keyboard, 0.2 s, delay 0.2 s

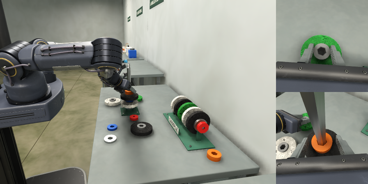R -55 326 985, 46 62 64, 81 0 -58, 69. L -25 424 1176, 74 63 25, 33 -1 -95, 42. Base. Camera 467, 0 32 95, 100 0 0

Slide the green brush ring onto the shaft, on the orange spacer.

R> a5 r7 s10 L> r13 x10
